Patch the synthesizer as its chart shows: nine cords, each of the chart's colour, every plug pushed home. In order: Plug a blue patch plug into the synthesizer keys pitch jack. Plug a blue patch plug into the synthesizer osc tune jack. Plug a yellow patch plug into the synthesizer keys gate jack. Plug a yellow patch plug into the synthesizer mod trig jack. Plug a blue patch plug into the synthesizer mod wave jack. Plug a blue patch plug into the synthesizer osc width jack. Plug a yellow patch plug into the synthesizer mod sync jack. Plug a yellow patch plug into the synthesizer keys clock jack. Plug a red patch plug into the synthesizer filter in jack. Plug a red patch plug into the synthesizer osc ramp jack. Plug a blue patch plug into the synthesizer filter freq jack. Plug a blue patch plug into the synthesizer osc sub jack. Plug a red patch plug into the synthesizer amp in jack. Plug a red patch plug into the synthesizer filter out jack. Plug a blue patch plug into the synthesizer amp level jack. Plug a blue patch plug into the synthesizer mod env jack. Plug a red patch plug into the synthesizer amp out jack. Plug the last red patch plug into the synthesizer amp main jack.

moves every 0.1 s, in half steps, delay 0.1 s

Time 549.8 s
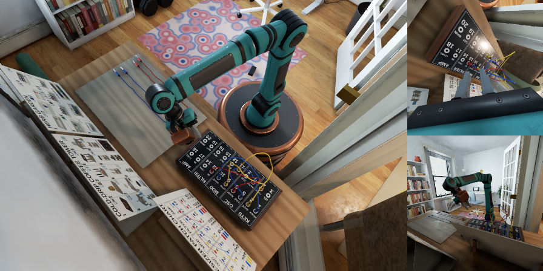C563 R504725360557578475581453536021

R424574608445460506500
R427578606444464509500
R431580601446466511500
R439584590451470509500
R447586576458474507500
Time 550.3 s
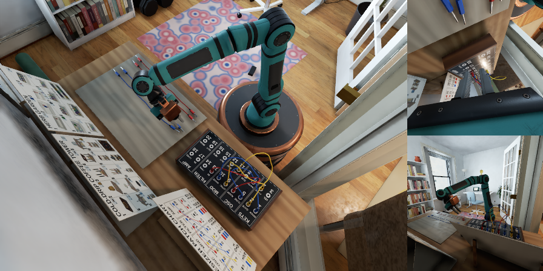C563 R487743384562568460567482572021

R456588561465480503500
R467588544472484501500
R477576532479490499500
R486558521486494498500
R494534512492496499500
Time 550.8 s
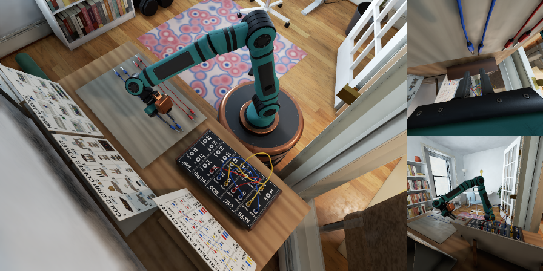C563 R480761394566558453559499581021

hold
hold
hold
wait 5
R506512498501502502500
R506530498
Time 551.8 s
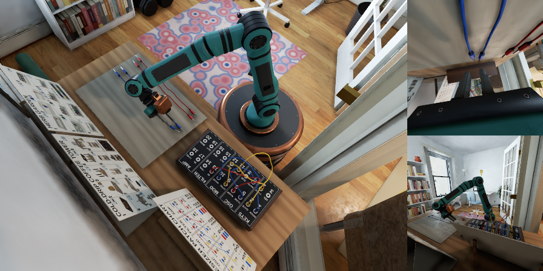C563 R479763394567557452558500582021

R506544498501504502500
R504550499
R504542499
R503528500
R503514500
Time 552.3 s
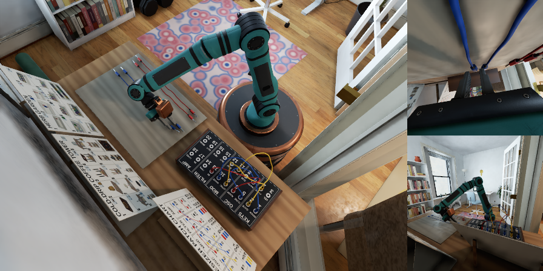C563 R480773394566558451560500580021

hold
hold
R503500500500500500479
hold
hold
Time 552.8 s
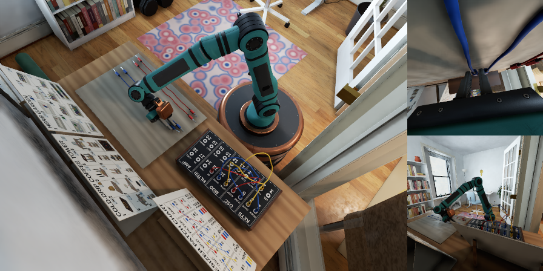C563 R480774394566557451560500580012

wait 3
R502490499
R503476498
R505444496501500504500
R510414493503500508500
R514382485505500514500
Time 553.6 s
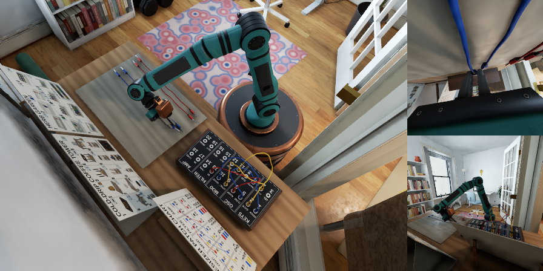C563 R480766393565559452560500580012

R520366473509500518500
R526366451523502518500
R532380426540506513500
R535410396560512503500
R538440378574522499500
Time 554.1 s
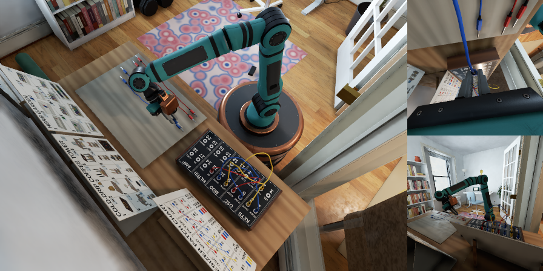C563 R486739381557575466562488577012

R536466366582532500500
R539480363586538506500
R543486363585544518500
R546490366583550527500
R556488379579556535500
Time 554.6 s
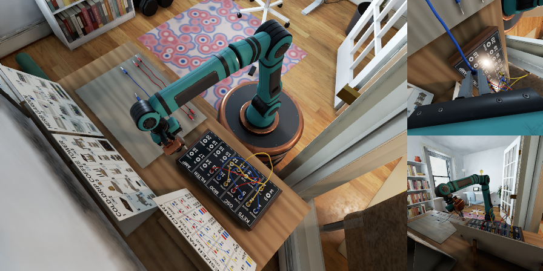C563 R494735350546588507582454534012

R567490400574558541500
R590494441569558547500
R608502481564554548500
R601524511556548545500
R574548521550542537500
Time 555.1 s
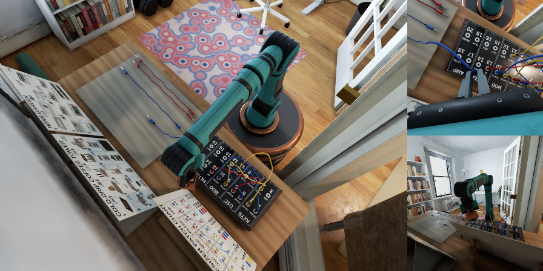C563 R513735338525588540596484476012

R539564515535530524500
R517564507521516512500
R506548504
R502530504
R501514502
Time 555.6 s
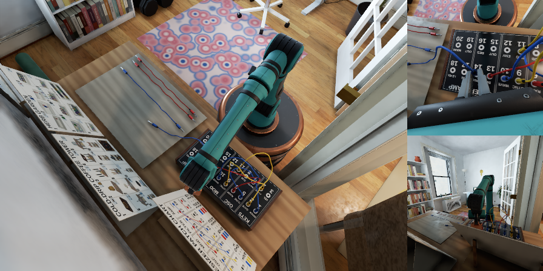C563 R518748340521583552592500462012

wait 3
R501498502
hold
hold
R500498504
hold
hold
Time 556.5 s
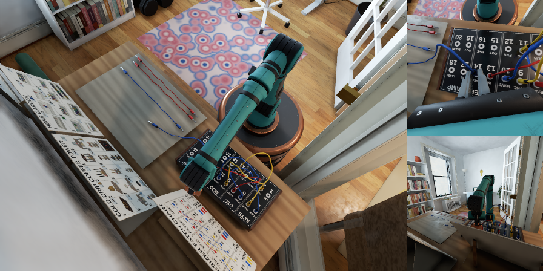C563 R518749340521583552592500462012

hold
R501502502501500502500
R501508502503500503500
R501514502
R503518501
R503518501
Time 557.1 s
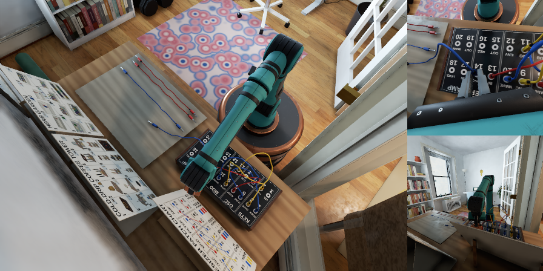C563 R518751340520583553592502462012

R501516502
R501510502
hold
hold
hold
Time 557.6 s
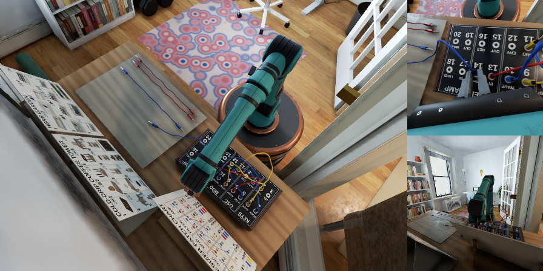C563 R518754340520582553592502462012

R501506502
R500516500
R500526500
R500532500
R501530502
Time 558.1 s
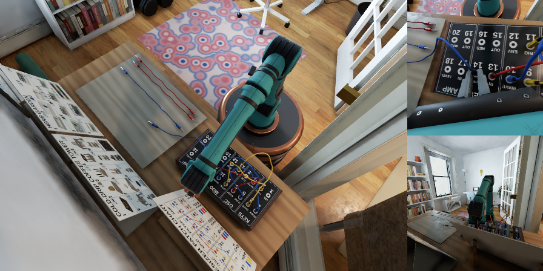C563 R518757340521582553592502462012

R501534502
R501524502
R501516502
R501514502
R501512502
R501504502
R501498502
R501496502
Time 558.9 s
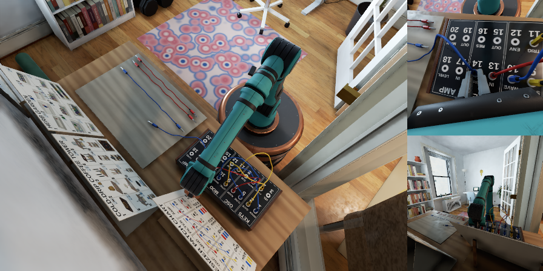C563 R518759340521582554592501462012

hold
hold
R501496502499500503510
R501496502499500503506
hold
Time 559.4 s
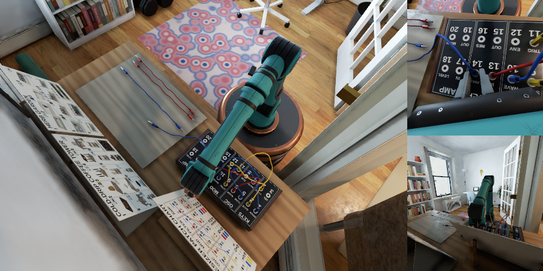C563 R518759340520582553592502462018

hold
R501492497
R500484494
R496466484
R489444474498502505500
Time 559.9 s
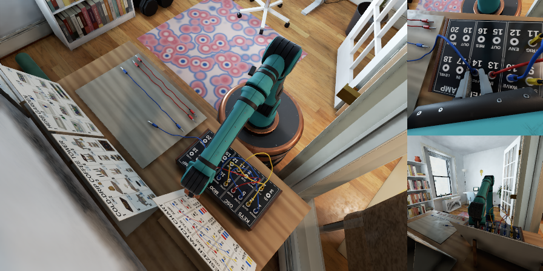C563 R518757339520583553592502462018

R486412471492506518503
R487382479487514538500
R479374502483526557500
R461392531483540572500
R440426557484552581500
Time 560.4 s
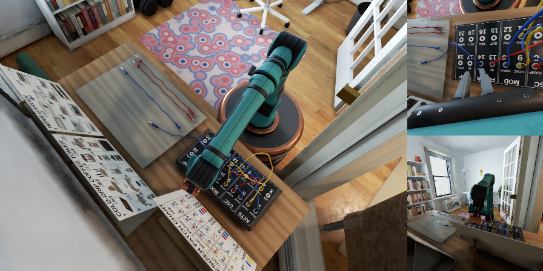C563 R513734337500590543581526448021

R422460579485560584500
R411488594485564582500
R404504605482564581500
R402516610481562581500
R399524615476560581500
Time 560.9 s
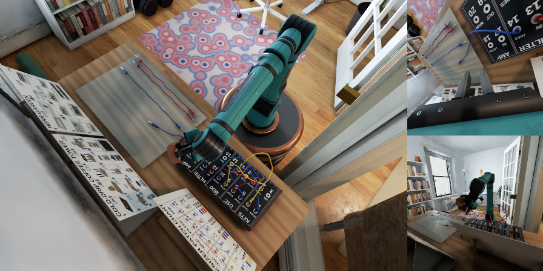C563 R494730357464584541521550416021

R399534617472556580500
R399542619468552578500
R401550614468546573500
R407558608467540564500
R416566597470534554500
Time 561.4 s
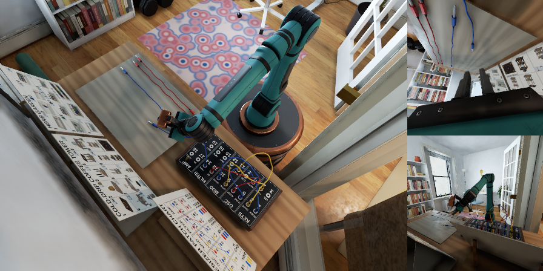C563 R471740382438565543462523411021

R428576585474526541500
R442584567481518530500
R457590549488512516500
R473582533493508509500
R482562520497506502500
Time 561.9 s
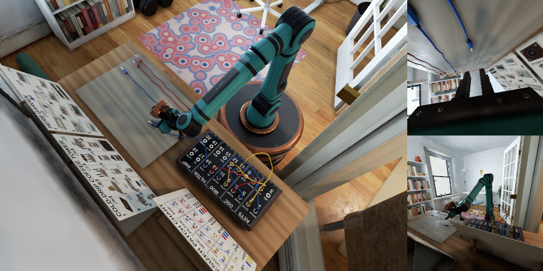C563 R458758396431557544446501416021

R491536513
R497516507
hold
hold
hold
hold
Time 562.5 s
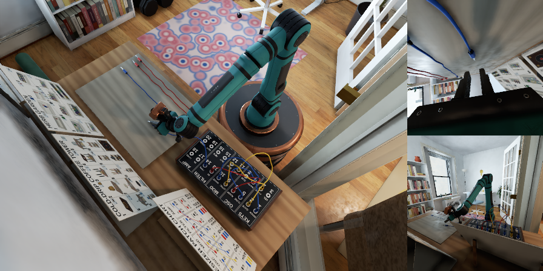C563 R457763397432558545445500416021

hold
R502496499
R503496498
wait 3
R503514501
R503530501
R503546501501498502500
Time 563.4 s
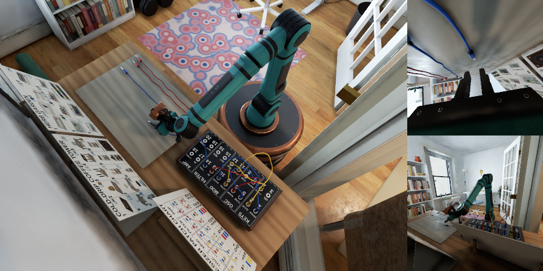C563 R457764397432558545445500416021

R503550501
R503544501
R502530499
hold
R503504501
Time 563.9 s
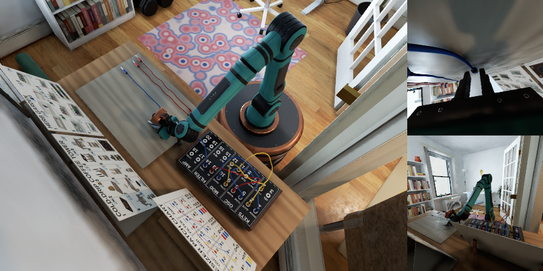C563 R457774397431557545446500416021

R501500502500500500479
hold
hold
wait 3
R501490502
R503476501
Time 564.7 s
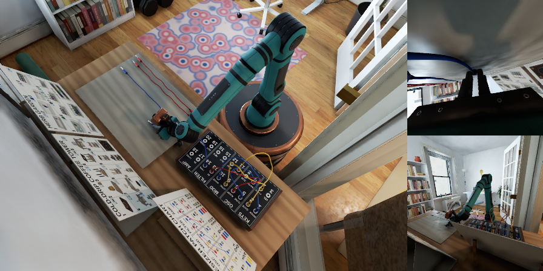C563 R457774397431557545446500416012

R508444497498498501500
R516412492499494503500
R527378483499488506500
R541358475500482507500
R554352465505472504500
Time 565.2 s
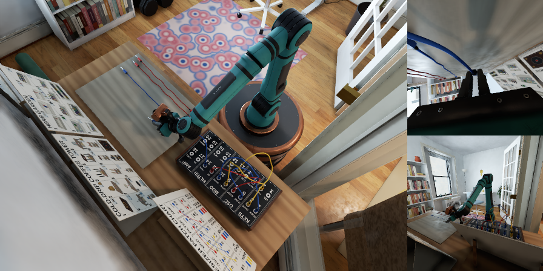C563 R460757395428556541450499414012

R566356459513462499500
R579370447527450491500
R592384439541438485500
R600406433554428480500
R603422431561422480500
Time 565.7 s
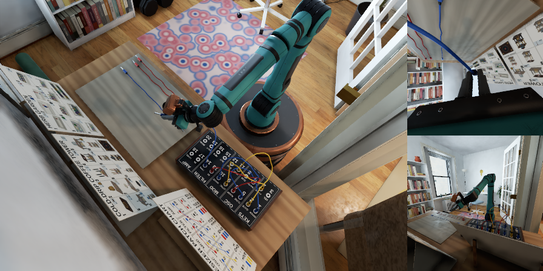C563 R477728384419554524484519403012

R603434431564418481500
R602440433566416486500
R602446434567416489500
R603450433566416492500
R601456434565416496500
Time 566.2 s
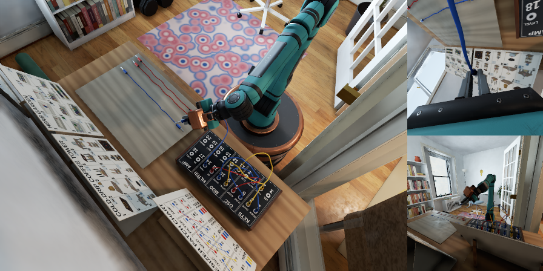C563 R500714369418557501543562434012

R600460434564416500500
R600466436564414504500
R601470438562414506500
R602474439562414509500
R600478440562414514500
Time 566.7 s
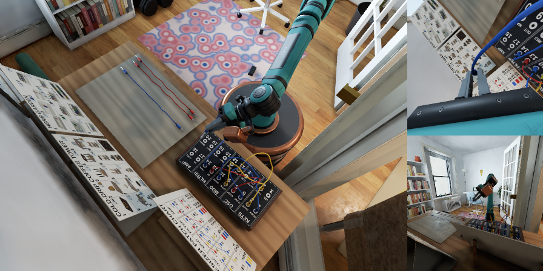C563 R522706354424561478561579508012

R601482440559412518500
R599488439558412519500
R599490440557412522500
R598492441557412525500
R598496443554412529500
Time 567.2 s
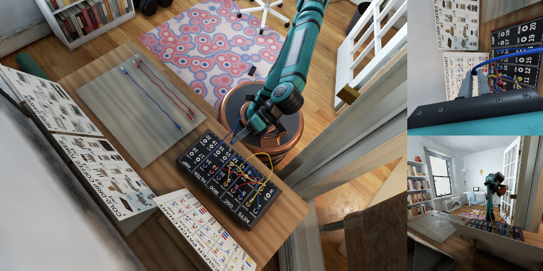C563 R544702341436565460520565573012

R594506445552412529500
R584534450552418526500
R567566460551428523500
R543594476543446516500
R520610489537464510500
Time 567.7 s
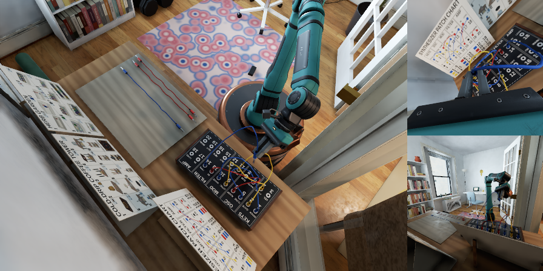C563 R563709330450572452458529586012

R507612499532478504500
R502614504531482502500
R501612503529484499500
R501606503526486501500
R500592503520490499500
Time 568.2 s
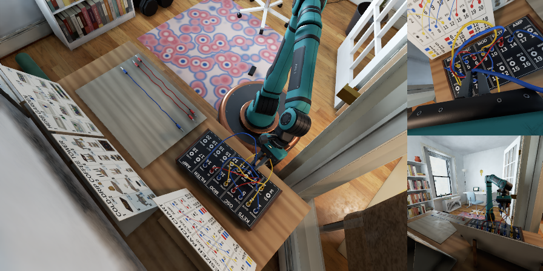C563 R564734329456581462442507581012

R500574503
R502550504
R500532503
hold
hold
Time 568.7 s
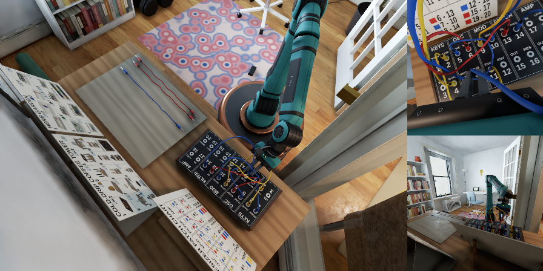C563 R564749329457583466439501580012

R500498503
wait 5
R499498502
hold
hold
hold
R502502504500500503500
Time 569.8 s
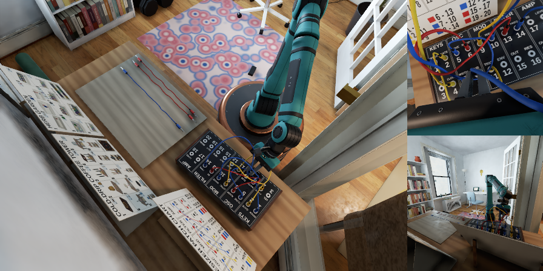C563 R564749329457583466439501580012

R502506504501500506500
R502512504
R502518504
R500518503
R500516503
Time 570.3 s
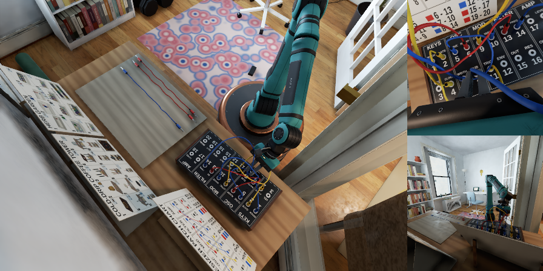C563 R564752330455583466439500580012

hold
R500504503
hold
hold
hold
R500508503
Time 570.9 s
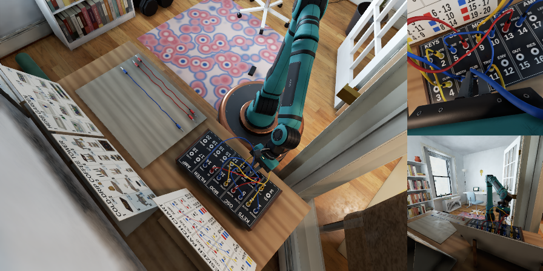C563 R564754330455582466439500580012

R500516503
R500526503
R500530503
R500532503
R500534503
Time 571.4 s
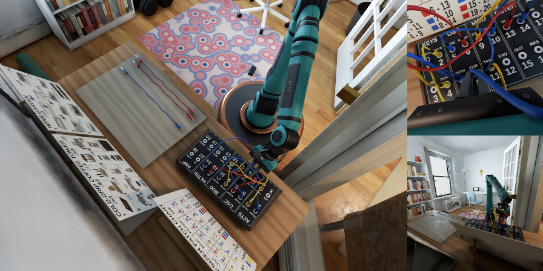C563 R564757330454582465439500579012

R500530503504500498500
R500520503
hold
R499510504
R499502504
R499496504
